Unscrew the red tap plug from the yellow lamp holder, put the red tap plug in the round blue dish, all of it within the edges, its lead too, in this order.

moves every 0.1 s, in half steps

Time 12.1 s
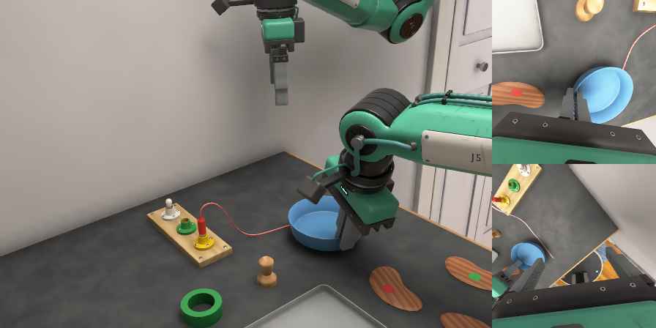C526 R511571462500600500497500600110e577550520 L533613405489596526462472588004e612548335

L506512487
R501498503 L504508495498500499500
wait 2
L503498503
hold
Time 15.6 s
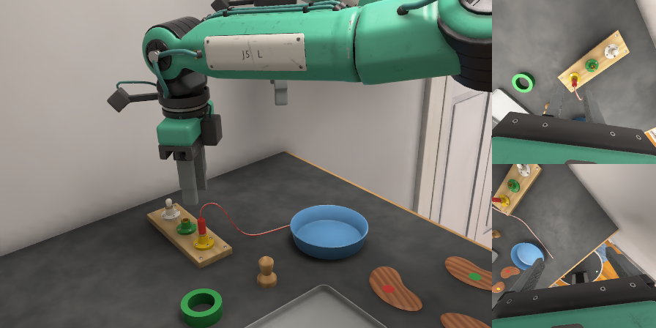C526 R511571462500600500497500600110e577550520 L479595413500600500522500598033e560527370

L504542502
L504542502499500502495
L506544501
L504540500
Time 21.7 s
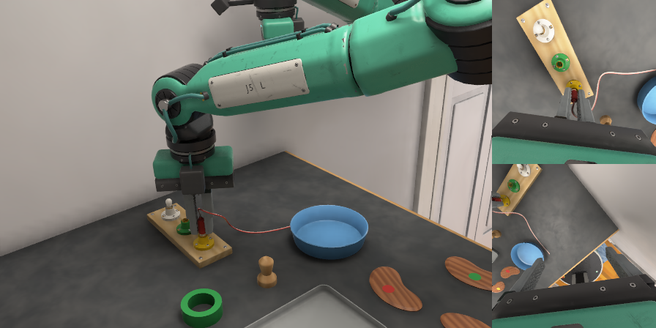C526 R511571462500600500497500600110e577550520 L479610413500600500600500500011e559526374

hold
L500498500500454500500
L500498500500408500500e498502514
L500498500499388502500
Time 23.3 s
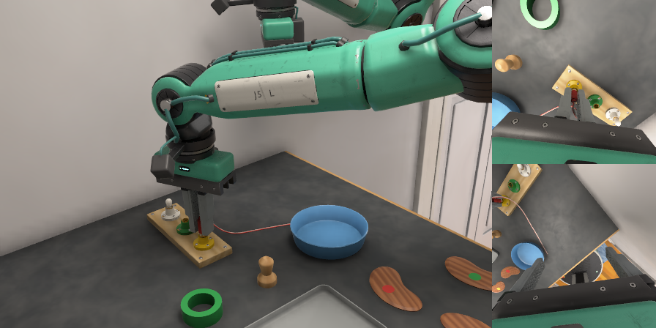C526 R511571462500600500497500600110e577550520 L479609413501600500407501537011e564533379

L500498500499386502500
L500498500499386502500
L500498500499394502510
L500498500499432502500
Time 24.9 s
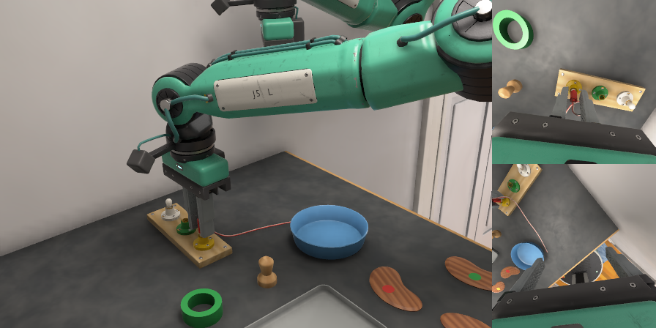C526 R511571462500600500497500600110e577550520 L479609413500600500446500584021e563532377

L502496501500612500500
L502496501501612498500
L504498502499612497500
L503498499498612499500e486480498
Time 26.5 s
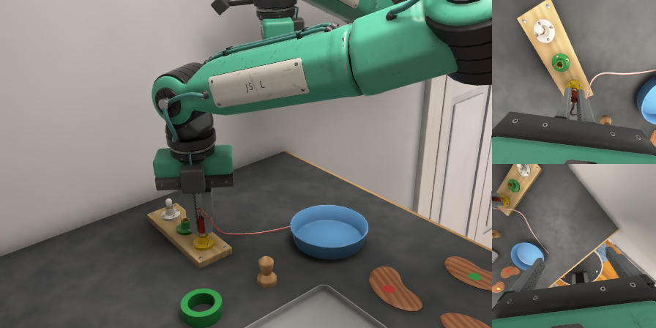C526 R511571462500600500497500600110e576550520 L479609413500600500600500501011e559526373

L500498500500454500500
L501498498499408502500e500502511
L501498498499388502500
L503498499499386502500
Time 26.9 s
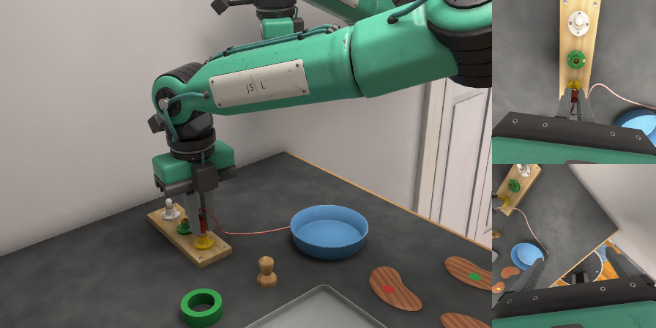C526 R511571462500600500497500600110e577550520 L479609413500600500582500558011e559527374

L502498501500386500500
L502498501500386500500
L502498501499388502500
L502498501499388502500e503506512
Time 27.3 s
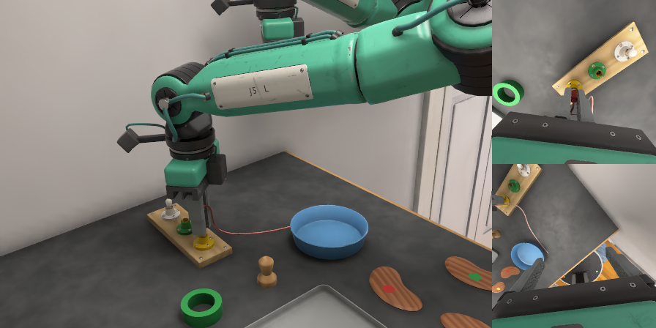C526 R511571462500600500497500600110e577550520 L479609413500600500513500599011e561530376

L502498501499388502500
L502498501501386503500
L502498501501388503500
L502498501499388502500
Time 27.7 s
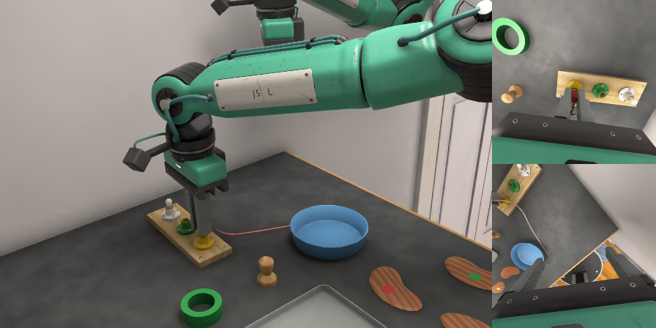C526 R511571462500600500497500600110e577550520 L479609413500600500437500577011e563532377

L502498501499388502500e501504518
L502498501499388502500
L502498501499388502500
L502498501499388502500
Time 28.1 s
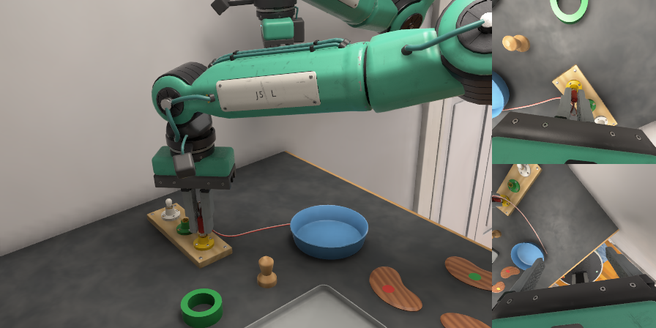C526 R511571462500600500497500600110e577550520 L479609413500600500400500507011e564534380

L502498501499388502500
L502498501499394502510e501504518
L502498501499432502500
hold
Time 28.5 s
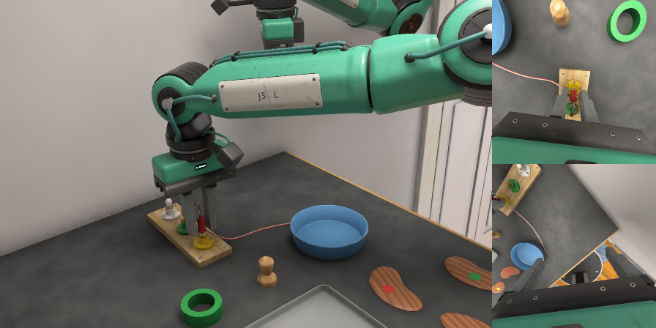C526 R511571462500600500497500600110e577550520 L479609413500600499414500449021e565536382

hold
L502498501502508501500
L502498501500546500500
L502496501500586500500
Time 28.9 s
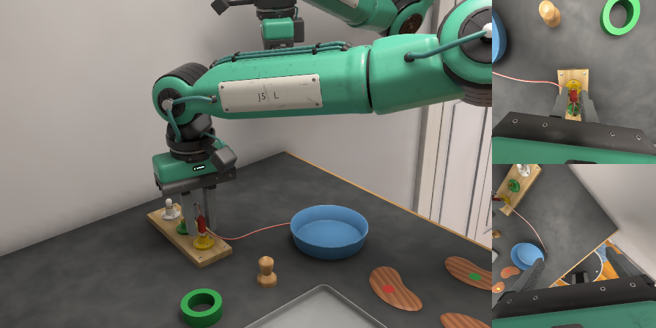C526 R511571462500600500497500600110e577550520 L479609413500600500405500468021e565536382

L503496499500608500500
L503498499500612500500
L504498500501612498500e484480491
L504496502501612498500
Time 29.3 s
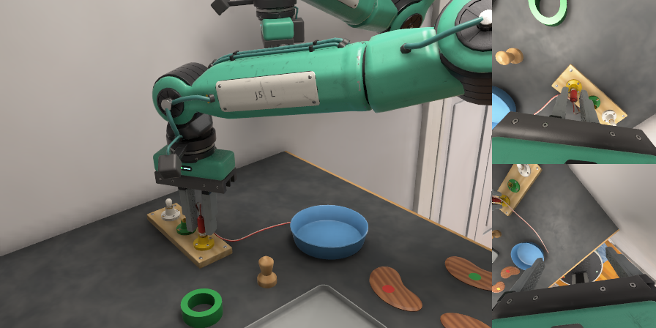C526 R511571462500600500497500600110e577550520 L479609413500600500412500547021e564534379

L503496499500612500500
L503498499500612500500
L502498501500612500500
L502496501500612500500
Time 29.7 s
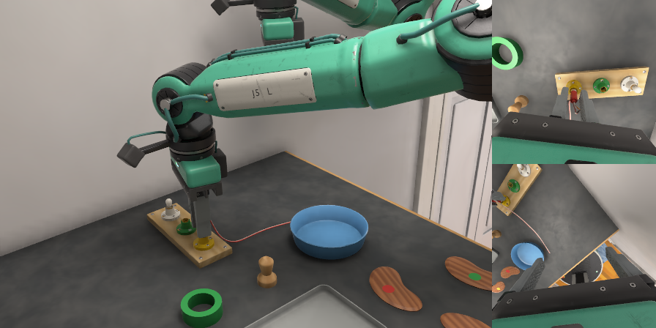C526 R511571462500600500497500600110e577550520 L479609413500600500474500596021e562531376

L504496502498612499500
L504496502498612499500e485480500
L503498499501612498500
L501498498501612498500
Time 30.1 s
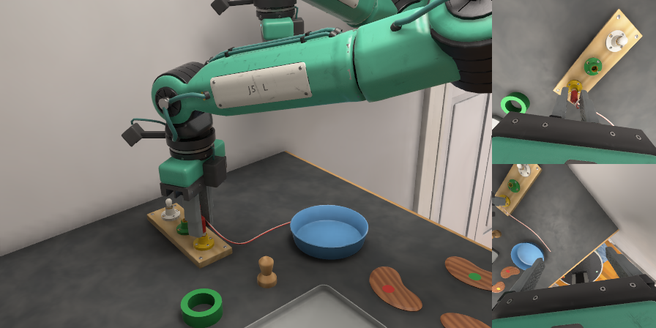C526 R511571462500600500497500600110e577550520 L479609413500600500552500585021e561528374

L504498502500612500500
L504496502500612500500
L503496499500612500500
L502496501500606500488
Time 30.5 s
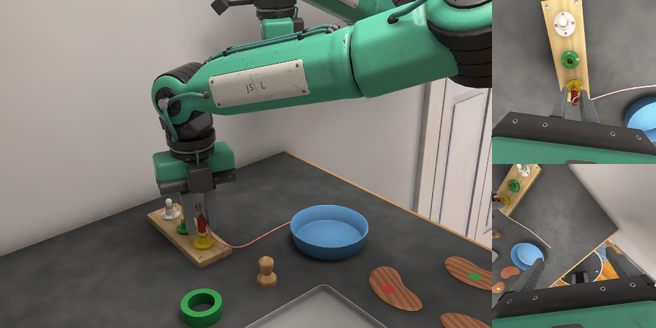C526 R511571462500600500497500600110e577550520 L479609413500600500598500521021e559527373

L502498501500568500500
hold
hold
hold
L501498498500500500497
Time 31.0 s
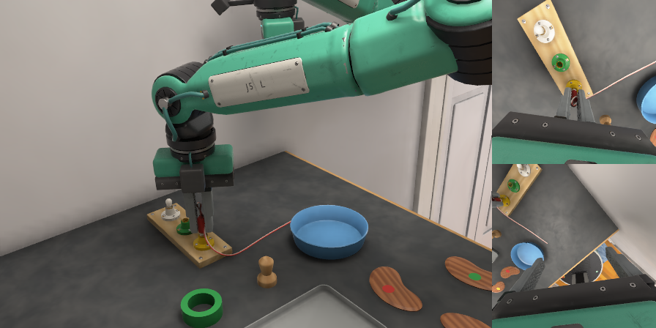C526 R511571462500600500497500600110e577550520 L479609413500600500600500500012e559526373

Le493492506
hold
L501498498499498502500
hold
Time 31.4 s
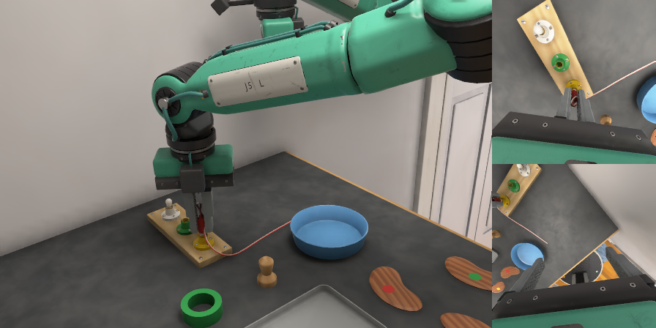C526 R511571462500600500497500600110e577550520 L479609413500600500600500500012e559525373

hold
L501498498500452500500
L501498498500408500500
L501498498499388502500
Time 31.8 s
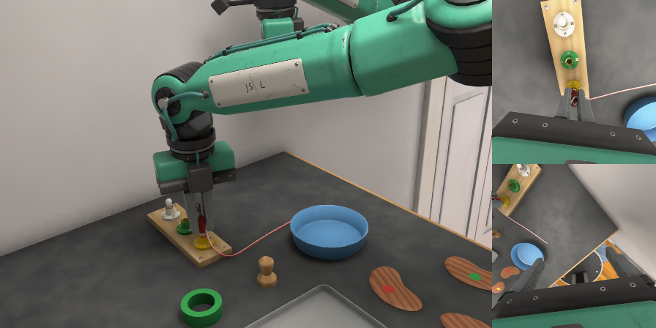C526 R511571462500600500497500600110e576550520 L479609413500600500592500540012e559526373

L501498498499384502500
L503498499500384500500
L503498499500386500500e502504516
L503498499499386502500
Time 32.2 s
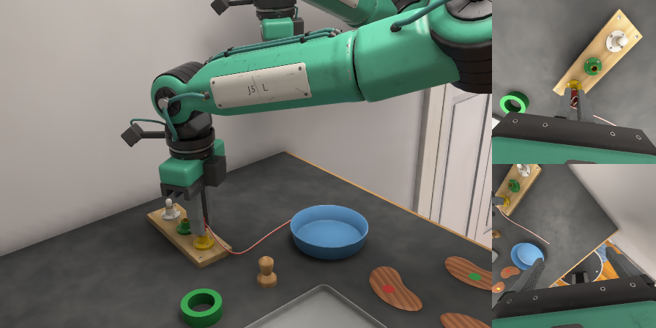C526 R511571462500600500497500600110e577550520 L479609413500600500533500595012e561529375

L503498499499388502500
L503498499499388502500
L502498501499388502500
L502498501501388503500e502506514
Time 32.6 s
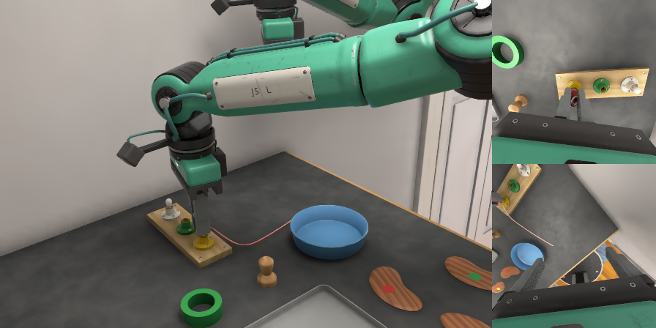C526 R511571462500600500497500600110e577550520 L479609413500600499453501589012e562531377

L502498501501388503500
L502498501500388500500
L502498501500388500500
L502498501499388502500
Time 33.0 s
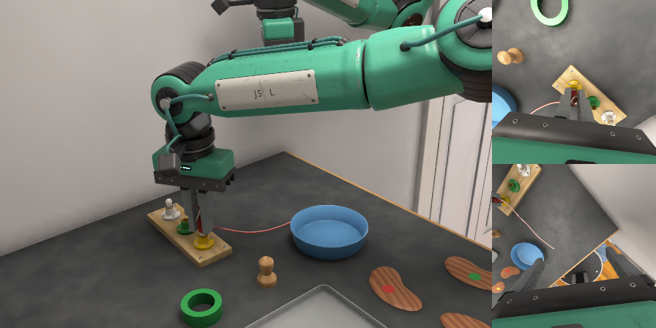C526 R511571462500600500497500600110e577550520 L479609413501600500404501527012e564533379

L502498501499388502500e504508515
L502498501499388502500
L501498503499394502510
L501498503501432503500
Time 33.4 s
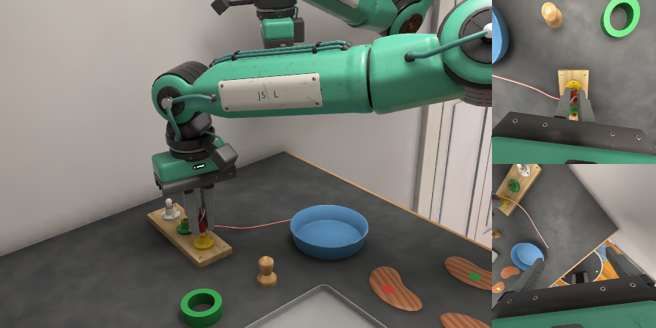C526 R511571462500600500497500600110e577550520 L479609413500600500412500452022e565536382

hold
L502498501500496500500
L503496499500508500500
L504496502500546500500
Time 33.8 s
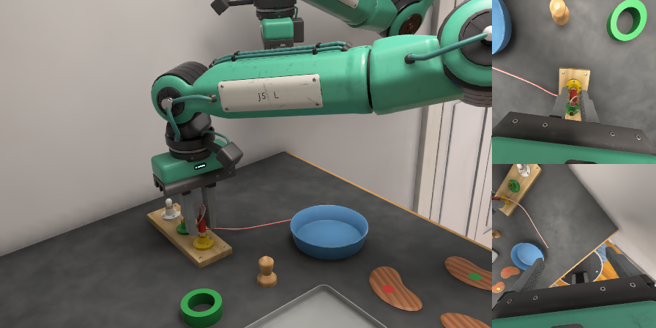C526 R511571462500600500497500600110e577550520 L479609413500600500412500453022e566536382

L504498500500588500500e486484492
L502496501500608500500
L502498496500612500500
L502498501500612500500
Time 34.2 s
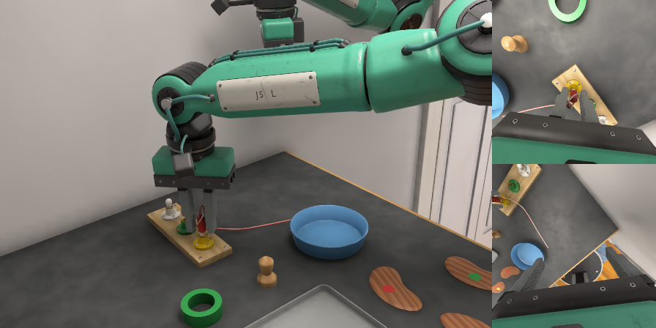C526 R511571462500600500497500600110e577550520 L479609413500600500404500528022e564534379

L502496501500612500500
L504496502500612500500
L504498500501612498500e485480493
L503498499499612497500
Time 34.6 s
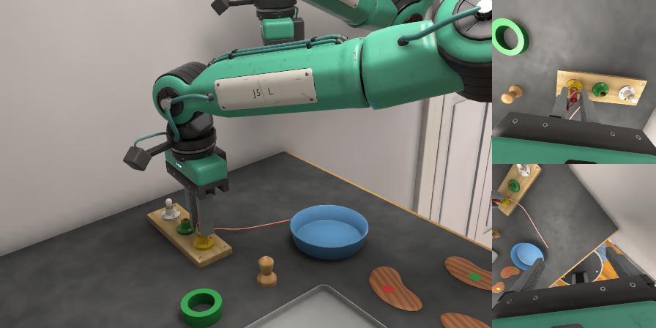C526 R511571462500600500497500600110e577550520 L479609413500600500455500589022e563532377

L501496498500612500500
L504498502500612500500
L504498500500612500500
L502496501500612500500
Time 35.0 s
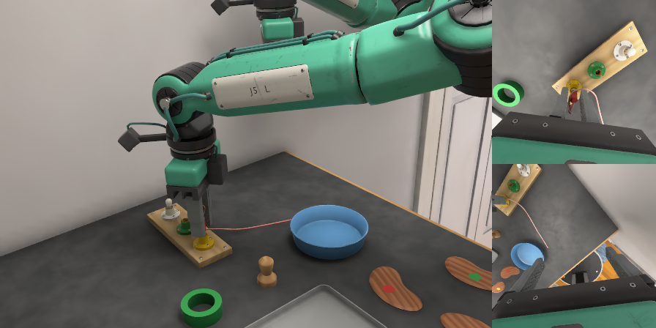C526 R511571462500600500497500600110e577550520 L479609413500600500534500594022e561530375

L502496501500612500500e487482501
L502496501498612499500
L503498499498612499500
L502496501500612500500
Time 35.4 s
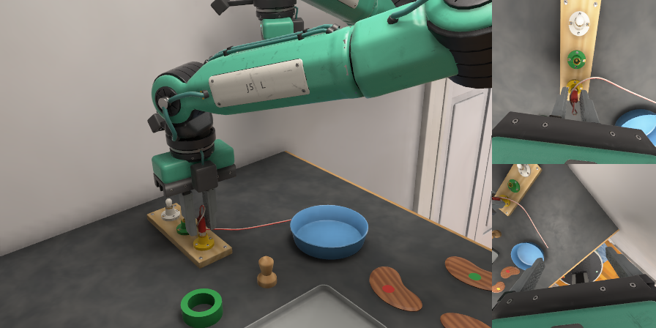C526 R511571462500600500497500600110e577550520 L479609413500600500592500540022e560527373

L502496501500606500500
L504498502500568500500
L504498500
hold
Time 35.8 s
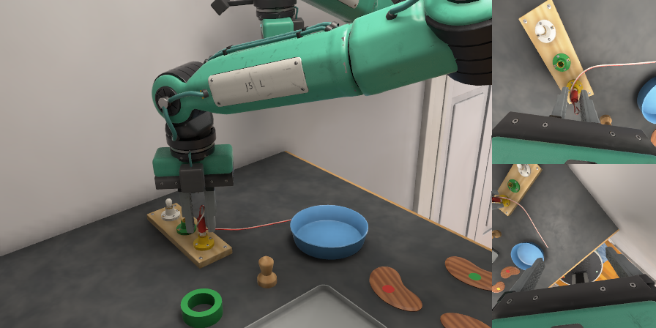C526 R511571462500600500497500600110e577550520 L479609413500600500600500501022e559526373

L503498499500500500487
hold
hold
hold
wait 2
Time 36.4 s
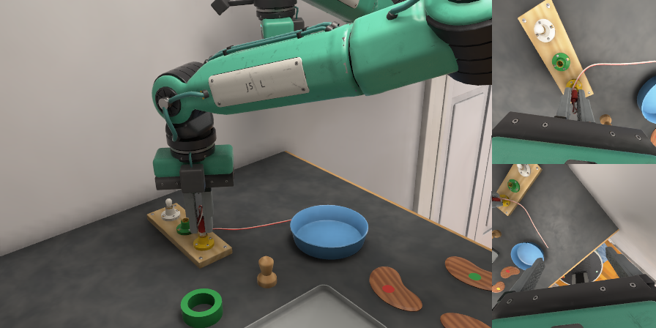C526 R511571462500600500497500600110e577550520 L479609413500600500600500500012e559526373

L502496501500454500500
L502498501500408500500e499502513
L502498501500388500500
L502498501499388502500
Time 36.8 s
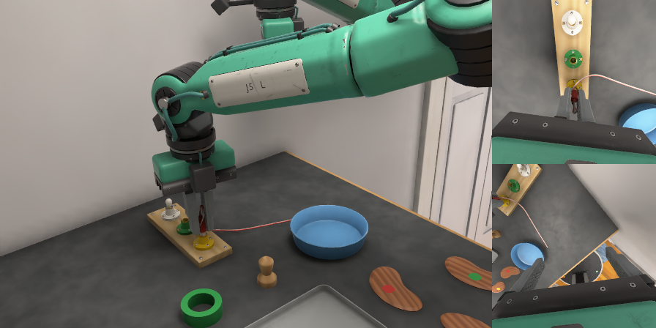C526 R511571462500600500497500600110e577550520 L479609413500600500587500550012e559527373

L502498501499386502500
L502498501499386502500
L502498501500388500500e502504516
L502498501501388503500
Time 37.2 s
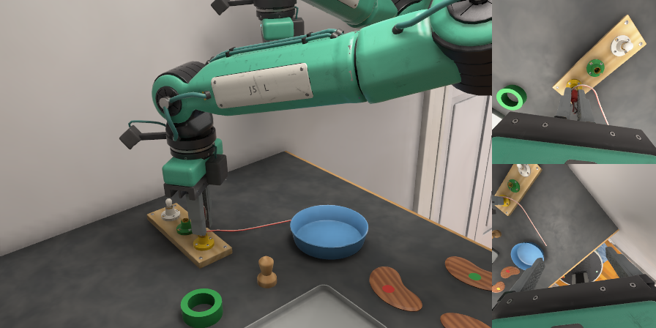C526 R511571462500600500497500600110e577550520 L479609413501600500523500597012e561529375

L500498500501388503500
L500498500499388502500
L500498500500388500500
L500498500501388503500
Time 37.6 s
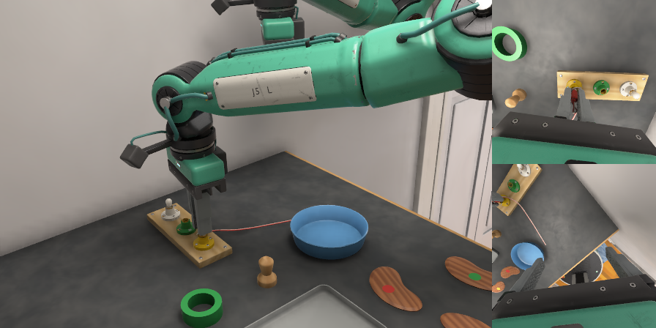C526 R511571462500600500497500600110e577550520 L479609413501600500445501583012e562532377

L500498500499388502500e504504515
L500498500499388502500
L502498501499388502500
L502498501501388503500
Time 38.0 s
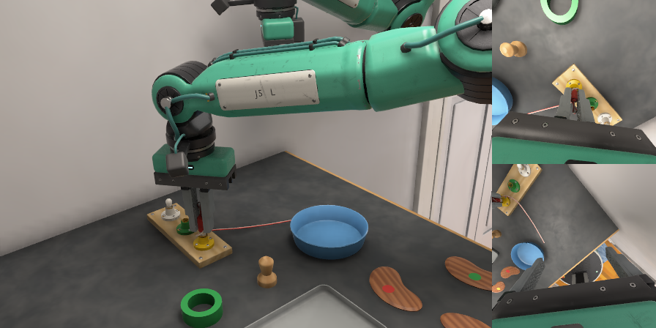C526 R511571462500600500497500600110e577550520 L479609413500600500401500517012e564534379

L503498499501388503500
L503498499499394502510e501502518
L503498499500432500500
hold
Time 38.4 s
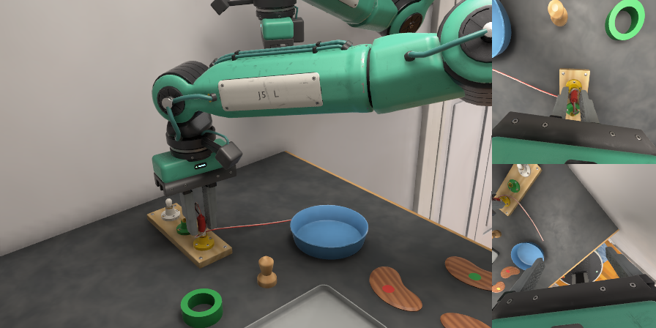C526 R511571462500600500497500600110e577550520 L479609413500600500413500450022e565536382

L502498501
L502496501499508502500
L502496501500546500500
L504498502500586500500
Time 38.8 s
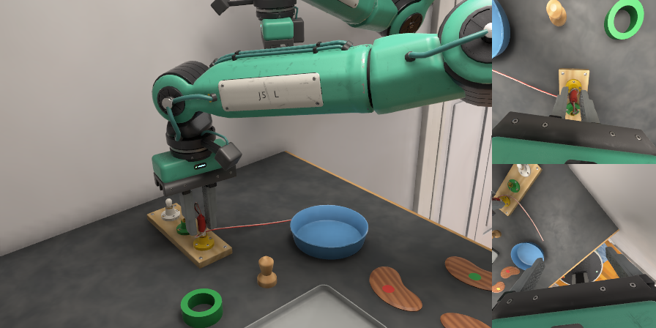C526 R511571462500600500497500600110e577550520 L479609413500600500408500460022e565536381

L502496501500608500500
L503498499500612500500
L503496499500612500500e485482489
L504496502500612500500
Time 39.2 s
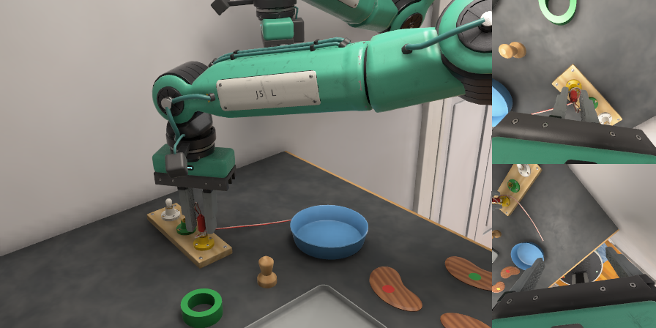C526 R511571462500600500497500600110e577550520 L479609413500600500407500538022e564534378

L503496499500612500500
L503498499499612497500
L502498501499612497500
L501496503500612500500
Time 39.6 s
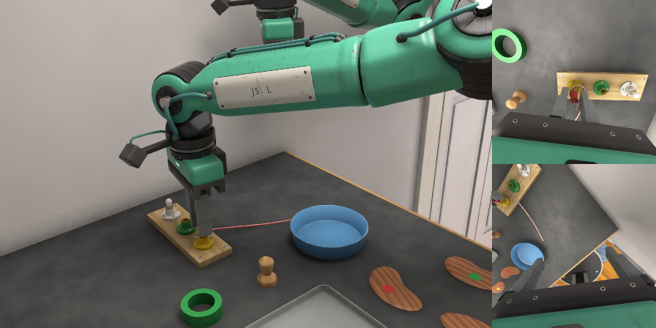C526 R511571462500600500497500600110e577550520 L479609413500600500464501593022e562531377

L504498500500612500500e487484494
L504498500501612498500
L503496499501612498500
L502496501500612500500
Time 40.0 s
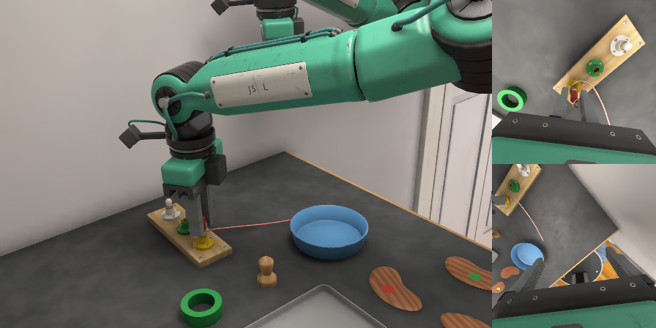C526 R511571462500600500497500600110e577550520 L479609413500600500543500590022e560528374

L504498502500612500500
L502498501500612500500
L502496501500612500500
L503496499500606500487e487482501
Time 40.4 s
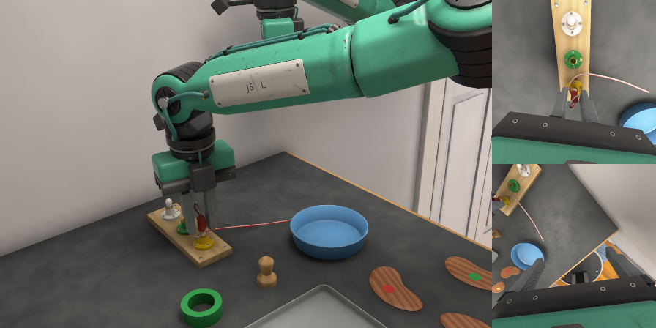C526 R511571462500600500497500600110e577550520 L479609413500600500595500530022e559526373

L503496499500568500500
L503498499
hold
hold
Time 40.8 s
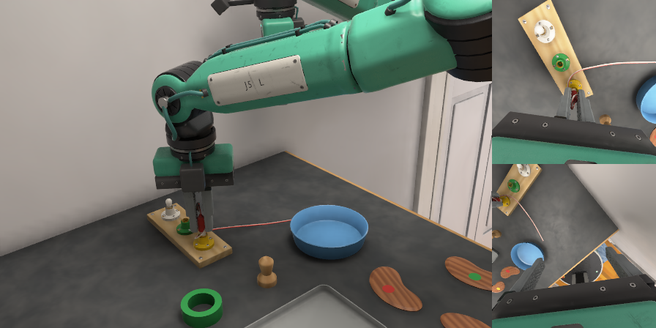C526 R511571462500600500497500600110e577550520 L479609413500600500600500501012e558525372

hold
L501498498499454502500
L501498498499410502500
L501498498500388500500
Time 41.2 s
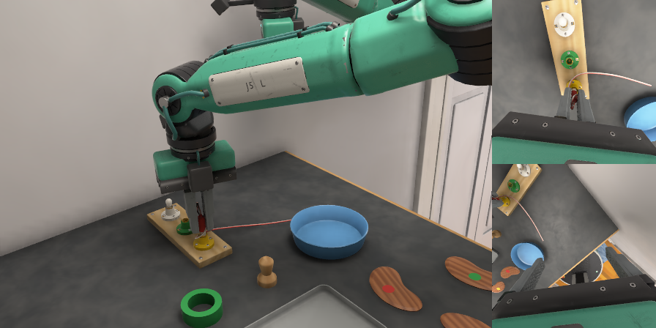C526 R511571462500600500497500600110e577550520 L479609413500600500592500540012e559526373

L503498499500386500500
L503498499499386502500
L503498499499386502500e501506513
L503498499500386500500
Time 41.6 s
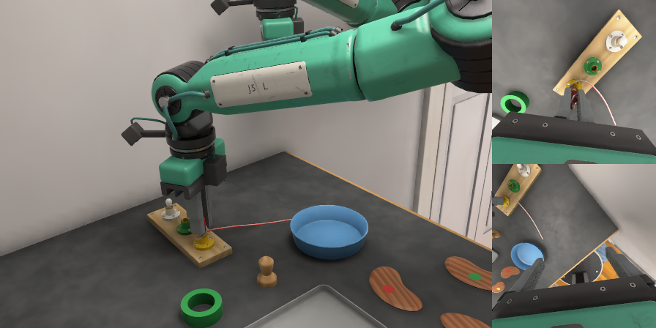C526 R511571462500600500497500600110e577550520 L479608413500600500533500595012e561528374

L503498499500388500500
L503498499499388502500
L503498499499388502500
L503498499499388502500
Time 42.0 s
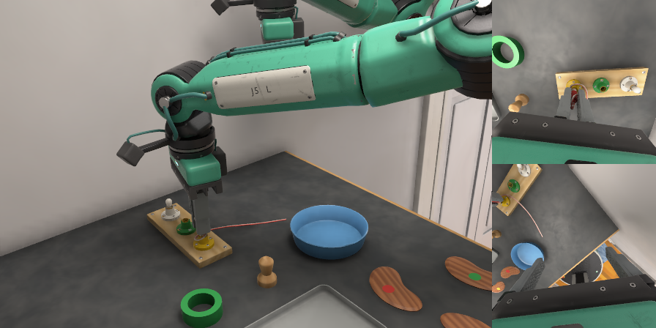C526 R511571462500600500497500600110e577550520 L479608413500600500453500589012e562531376

L502498501499388502500e502506514
L502498501499388502500
L502498501500388500500
L502498501500388500500
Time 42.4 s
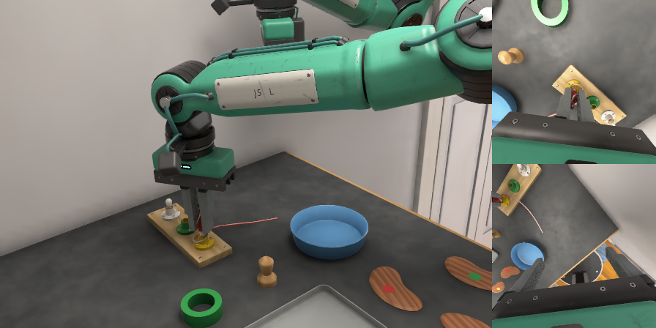C526 R511571462500600500497500600110e577550520 L479608413501600500404501527012e563533378

L502498501499388502500
L502498501499388502500e503506517
L502498501501394503510
L502498501501432503500
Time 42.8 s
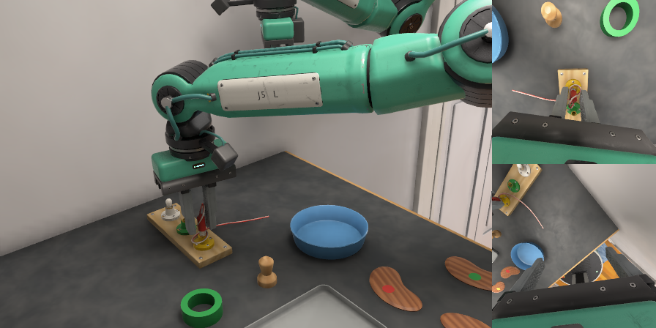C526 R511571462500600500497500600110e577550520 L479608413500600500412500452022e565536381

L504498502500474500500
hold
L502496501500508500500
L502498501500546500500
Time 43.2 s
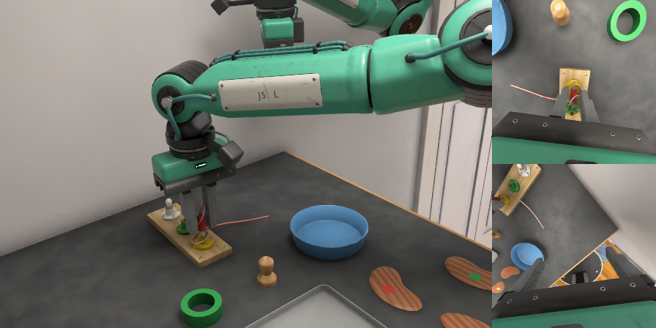C526 R511571462500600500497500600110e576550520 L479608413500600500412500453022e565536381

L503498499500588500500
L503498499500608500500
L503496499500612500500e485480489
L504496502500612500500
